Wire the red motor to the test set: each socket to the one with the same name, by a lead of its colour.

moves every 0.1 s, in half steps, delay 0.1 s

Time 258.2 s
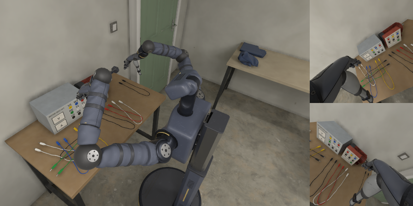C543 R475679516500600500414500551096t515488623i521606624m504606625r487607622l472604602e558664545 L434666424500600500586500449096t515512623i521394624m504394625r487393622l472396602e451654340

hold
B500500499
B500500495
B500500489
B500500482
B500500477
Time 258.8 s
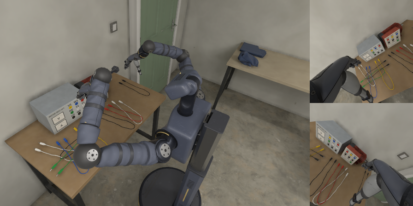C543 R477679517500600500415500553096t515488623i521606624m504606625r487607622l472604602e561664545 L434666427500600500585500447096t515512623i521394624m504394625r487393622l472396602e449654343

R503500503 B500500472
L502500501 B500500467
L502500501 B500500462
B500500457
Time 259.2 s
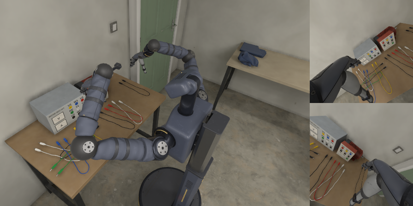C543 R485679523500600500419500559096t515488623i521606624m504606625r487607622l472604602e570664544 L436666436500600500581500441096t515512623i521394624m504394625r487393622l472396602e445654350

B500500452
B500500447
B500500443
L502500501 B500500439
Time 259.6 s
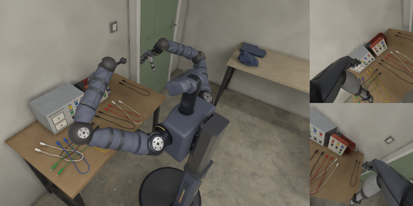C543 R502679533500600500428500569096t515488623i521606624m504606625r487607622l472604602e589664541 L441666454500600500572500431096t515512623i521394624m504394625r487393622l472396602e437654367

B500500435
B500500431
R503500500 L502498501 B500500428
B500500425
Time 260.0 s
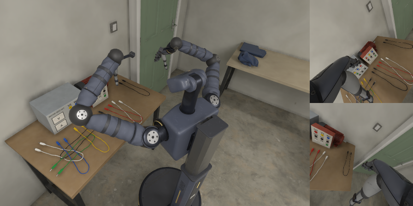C543 R529679543500600500445500583096t515488623i521606624m504606625r487607622l472604602e620664530 L453666479500600500555500417096t515512623i521394624m504394625r487393622l472396602e430653399

B500500423
B500500420
B500500418
B500500416
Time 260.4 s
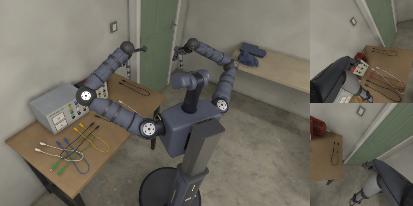C543 R557679546500600500463500593096t515488623i521606624m504606625r487607622l472604602e640664518 L469666499500600500537500407096t515512623i521394624m504394625r487393622l472396602e430653421

B500500414
B500500413
B500500412
B500500412
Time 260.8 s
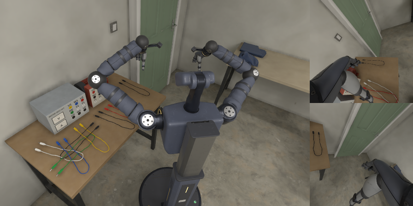C543 R591679543500600500487500599096t515488623i521606624m504606625r487607622l472604602e664664495 L494666519500600500513500401096t515512623i521394624m504394625r487393622l472396602e437653454

R501498498 B500500412
B500500412
B500500413
R500500500 B500500414
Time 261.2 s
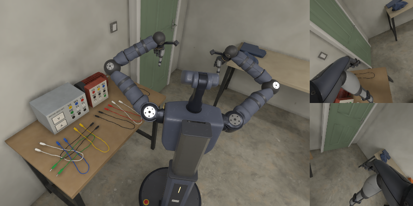C543 R624679530500600500514500599096t515488623i521606624m504606625r487607622l472604602e682664465 L524666533500600500486500401096t515512623i521394624m504394625r487393622l472396602e452653484

B500500416
B500500417
B500500419
B500500422
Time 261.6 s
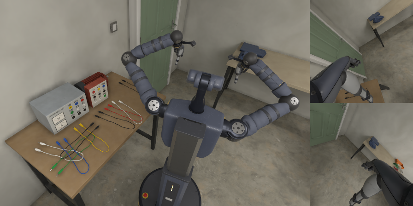C543 R652679510500600500538500592096t515488623i521606624m504606625r487607622l472604602e692664432 L556666538500600500462500407096t515512623i521394624m504394625r487393622l472396602e474653509

B500500425
B500500428
B500500431
B500500435
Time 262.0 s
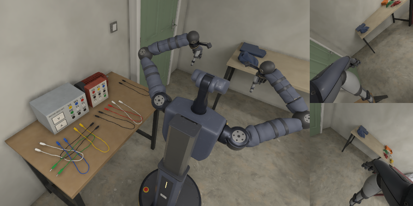C543 R672679487500600500558500582096t515488623i521606624m504606625r487607622l472604602e693664402 L584666536500600500442500418096t515512623i521394624m504394625r487393622l472396602e498653526

B500500439
B500500443
L497500500 B500500447
R499500502 B500500452
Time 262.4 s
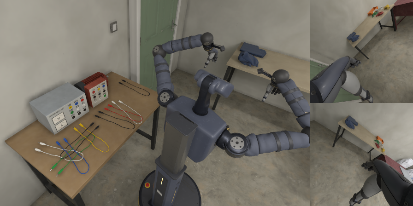C543 R685679463500600500573500568096t515488623i521606624m504606625r487607622l472604602e688664373 L609666528500600500427500432096t515512623i521394624m504394625r487393622l472396602e525653537

B500500457
B500500462
R499498502 B500500467
B500500473
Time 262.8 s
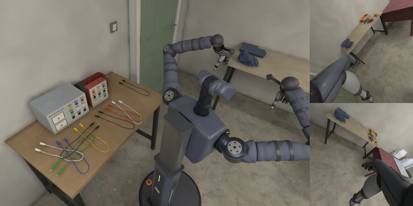C543 R690679449500600500580500559096t515488623i521606624m504606625r487607622l472604602e683664361 L622666522500600500420500441096t515512623i521394624m504394625r487393622l472396602e537653540

L499500502 B500500478
R497500500 B500500483
R497500503 L497500503 B500500488
hold
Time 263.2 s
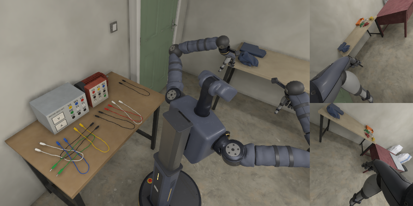C543 R692679439500600500585500553096t515488623i521606624m504606625r487607622l472604602e679664352 L630666517500600500415500447096t515512623i521394624m504394625r487393622l472396602e547654541

B495500499
B482500500
B467500499
L488494490 B458500499
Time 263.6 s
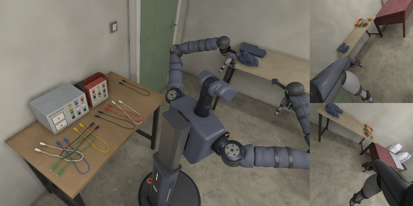C543 R691680438499600500585501553096t515488623i521606624m504606625r487607622l472604602e677664350 L629667516499600499415499447096t515512623i521394624m504394625r487393622l472396602e544654540

B461500499
B473500500
B490500502
B500500511
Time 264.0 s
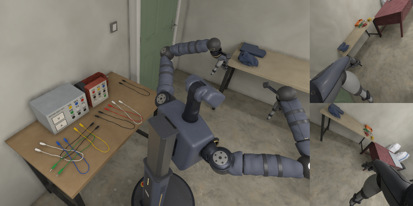C543 R674678427501600501585499553096t515488623i521606624m504606625r487607622l472604602e663664342 L612665505501600500415501447096t515512623i521394624m504394625r487393622l472396602e531654531

B502500526
L499500504 B501500542
R486492499 B500500555
R487494500 B500500564
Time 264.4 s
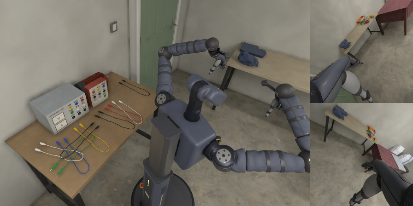C543 R676680438499600500581501558096t515488623i521606624m504606625r487607622l472604602e667664350 L609666512499600500419499442096t515512623i521394624m504394625r487393622l472396602e523654531

L497502503 B500500571
R505504504 B500500573
R503502503 B500500573
B500500569
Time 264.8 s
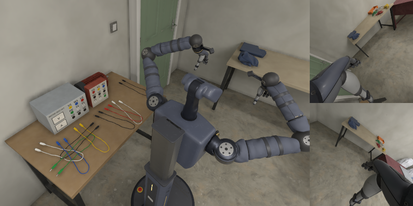C543 R663679467500600500566500575096t515488623i521606624m504606625r487607622l472604602e676664384 L581666524500600500434500425096t515512623i521394624m504394625r487393622l472396602e490654521

B500500562
B500500551
R504500498 L504500498 B500500538
B500500524
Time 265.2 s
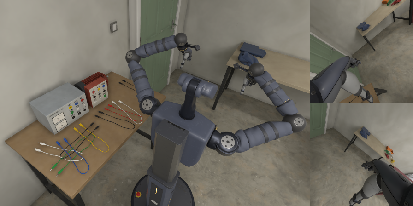C543 R649679486500600500552500586096t515488623i521606624m504606625r487607622l472604602e677663405 L558666528500600500448500414096t515512623i521394624m504394625r487393622l472396602e472654511

R505500497
R504500495 L504498498
hold
hold
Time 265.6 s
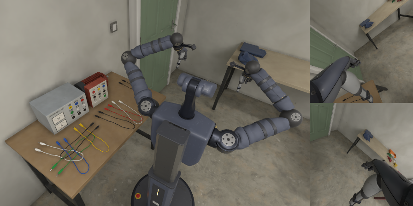C543 R647679489500600500549500587096t515488623i521606624m504606625r487607622l472604602e677664407 L555666528500600500451500413096t515512623i521394624m504394625r487393622l472396602e471654510

hold
hold
hold
hold
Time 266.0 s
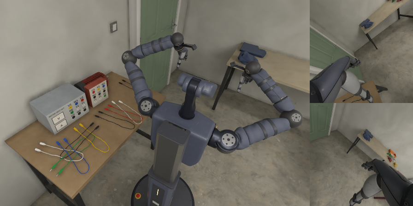C543 R647679489500600500550500587096t515488623i521606624m504606625r487607622l472604602e677664406 L556666528500600500451500413096t515512623i521394624m504394625r487393622l472396602e471654510

hold
Lm500502500
Li498500500m500519499r500511501l500502501
Li496500500m500544485r500542494l502524507
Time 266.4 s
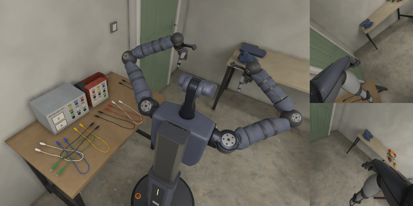C543 R647679489500600500550500587096t515488623i521606624m504606625r487607622l472604602e677664406 L556666528500600500451500413096t515512623i521394624m504400625r488396622l472396603e471654510

Li495500500m502554462r502563467l506554496
Lm502540457r503550448l507560468
Li498500500m502517470l505537455
Ll501510466
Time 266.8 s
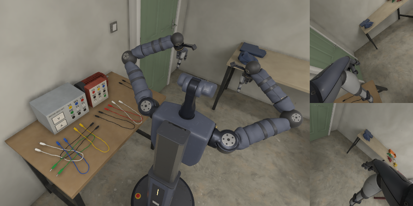C543 R647679489500600500550500587096t515488623i521606624m504606625r487607622l472604602e677664406 L556666528500600500451500413072t515512623i516396624m506455585r490460580l478459586e471654510

Lm500501494l500500486
Lt500499500i500501500m500500495r500499495l500499494
L507494501501502496500t500491501i500509501
L518486499503506490500t500486501i500512501
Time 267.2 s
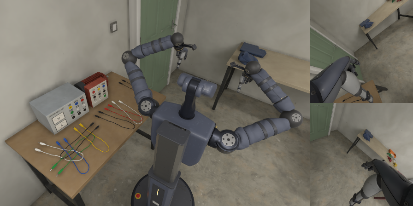C543 R647679489500600500550500587096t515488623i521606624m504606625r487607622l472604602e677664406 L556665528501600500450501413067t515509624i515398625m506457574r490460567l479461560e471654510

L533474501505510481500t500486499i500515495
L546464501508514473500t500488493i500514489
L558456501511518468500t500487485i500514483
L567450500510520462500t501490485i501511488
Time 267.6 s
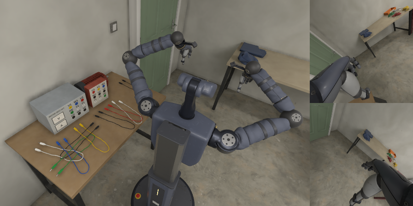C543 R647679489500600500550500587096t515488623i521606624m504606625r487607622l472604602e677664406 L564659528516599504444512418040t515492620i516417617m506457574r490460566l479461560e472654510

L571444501511522458500t501489489i501510494
L570442502514522457500t501489495i501509499
L566438504514522457500t501490498i501505500e512510510
L563434504511522458500t501491500i501505500e512508510
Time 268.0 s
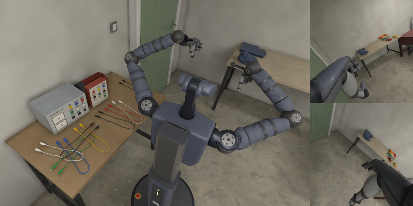C543 R647679489500600500550500587096t515488623i521606624m504606625r487607622l472604602e677664406 L580647529545589507439536430019t517478606i517430608m506457574r490460566l479461560e475656513

L555432505511518455500t499500500i501503499l500500499
L545432508509512453500t500494497i502512495m500500498r500500498l500500498
L531428509508508452500t501500500i500502500m500500501r499500500l501500500
L521426512506508451500t501498501m500500501r500500501
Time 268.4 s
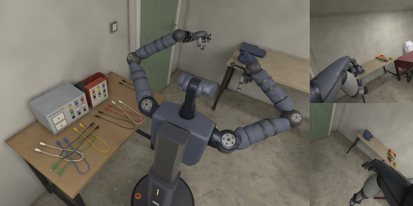C543 R647679489500600500550500587096t515488623i521606624m504606625r487607622l472604602e678664406 L593632530572569506447560440009t517471605i519439605m506457573r490460565l478461559e478658515

L510424513507508449500t501494498i501504499m500499500r500500499l501500500
L502422517507506449500t500499500i500498501m500499500r500499500l500500501e501518508
L490422522506504451500t500502500l499500500
L479426527505502453500i499496502m500500501r500500501
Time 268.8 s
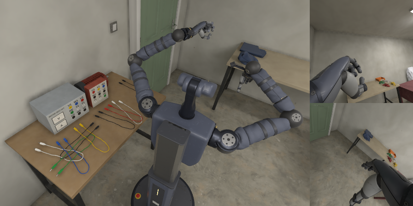C543 R647679489500600500550500587096t515488623i521606624m504606625r487607622l472604602e678664406 L595614533592539505470578446007t518468605i519438607m506456574r490460566l479461560e479662518

L467430532503498451500t500502501
L456432539503494451500l501500500
L446440541502492450500
L439448544502492450500
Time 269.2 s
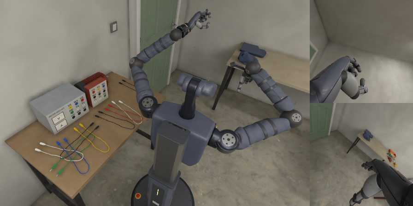C543 R647679489500600500550500587096t515488623i521606624m504606625r487607622l472604602e678664406 L586596541600501508504586448011t518471607i518435608m506456574r490460566l479461560e482673522

L430456546500490452500
L420460551499488453500
L412468552498484452500
L405478555496480453500
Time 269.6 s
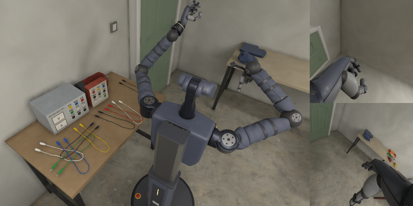C543 R647679489500600500550500587096t515488623i521606624m504606625r487607622l472604602e678664406 L572587550595471515532580450011t518471607i518435608m506456574r490460566l479461560e489685526

L399488555494478454500e573574505
L397494555494478454500e575566499
L393504550492476455500e576558494
L388512546491474457500e577548490
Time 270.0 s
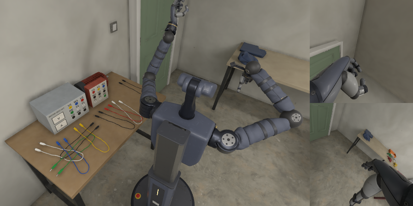C543 R647679489500600500550500587096t515488623i521606624m504606625r487607622l472604602e677664406 L547584564574441532567560456011t518471607i518435608m506456574r490460566l479461560e507703527

L386520539490472458500
L387524535487470462500
L388528525484470462500e572516484
L387530517483470461500e567506484
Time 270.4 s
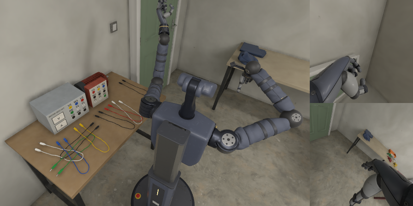C543 R647679489500600500550500587096t515488623i521606624m504606625r487607622l472604602e677664406 L525587571551428548586538467011t518471607i518435608m506456574r490460566l479461560e518709525

L388532505482470462500e539502490
L391530492482472462500e521494496
L389530478480474461500e507488501
L393530468479474460500e496484505
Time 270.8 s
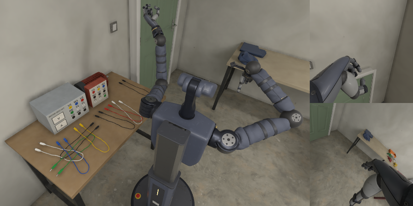C543 R647679489500600500550500587096t515488623i521606624m504606625r487607622l472604602e677664406 L500594572519426565598510483011t518471607i518435608m506456574r490460566l479461560e526710523

L396530457480474461500e499478504
L400534448479476462500e514472501
L404538441480478461500e517466501
L408540436481478459500e507464503
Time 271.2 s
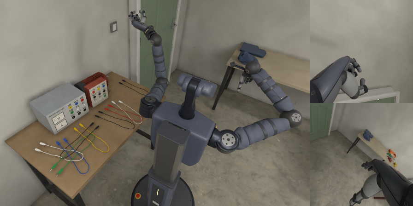C543 R647679489500600500550500587096t515488623i521606624m504606625r487607622l472604602e677664406 L474603562482439577597477504011t518471607i518435608m506456574r490460566l479461560e527705523

L410546433481478459500e492464507
L411552429481480459500e489464507
L416560425481480459500
L422566425479480460500
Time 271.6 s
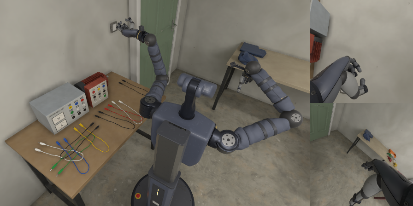C543 R647679489500600500550500587096t515488623i521606624m504606625r487607622l472604602e677664406 L456613549458456579587454520011t518471607i518435608m506456574r490460566l479461560e526699524

L430570424479480460500
L435576425479480460500
L439582426479482460500
L445588428476484460500
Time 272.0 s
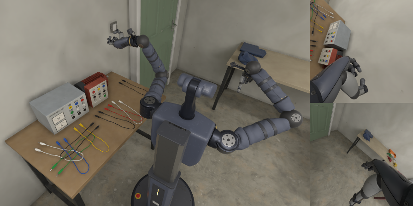C543 R647679489500600500550500587096t515488623i521606624m504606625r487607622l472604602e677664406 L439632530436488576563435542011t518471607i518435608m506456574r490460566l479461560e524690525

L451592430474484462500
L459594433473486460500
L464596436472488462500e467494507
L468598438468490464500e464502507
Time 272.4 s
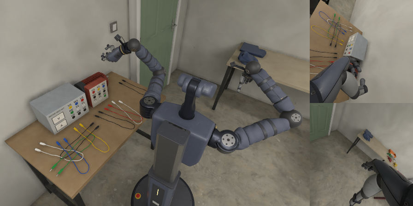C543 R647679489500600500549500587096t515488623i521606624m504606625r487607622l472604602e677664406 L431651517430517570541430559011t518471607i518435608m506456574r490460566l479461560e520687526

L469598442466492465500e462506506
L471600446466496465500
L476600447464500466500
L477596448461502469500
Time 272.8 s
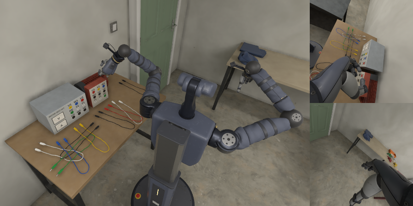C543 R647679489500600500550500587096t515488623i521606624m504606625r487607622l472604602e678663406 L424677503438554557520441578011t518471607i518435608m506456574r490460566l479461560e511689527

L474596446461504472500
L471598443461508472500
L463596437460510473500
L460590429459512475500
